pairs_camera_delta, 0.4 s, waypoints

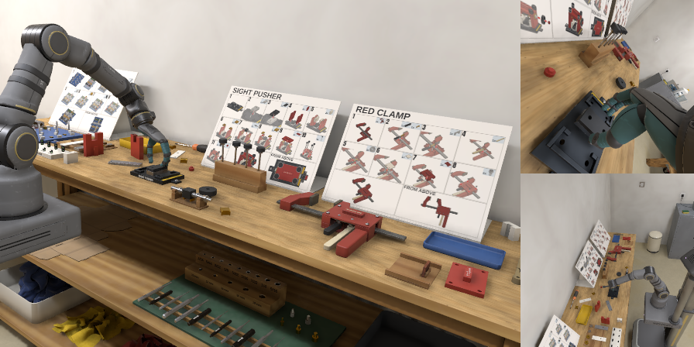R -313 -37 1356, -7 97 24, 82 19 -53, 44, tips 13 11 105, 21 68 106, 6 67 106. Base. Camera 422, 7 -96 -28

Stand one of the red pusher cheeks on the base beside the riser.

position x=-37 y=-78 z=+53 rotation rx=+3.0 ry=-25.3 rz=-7.2 grip=-1 thumb thumb_x=+0 thumb_y=+0 thumb_z=+0 index index_x=+0 index_y=+0 index_z=+0 middle middle_x=+0 middle_y=+0 middle_z=+0 | base forward=+0 left=+0 turn_left=+0.0
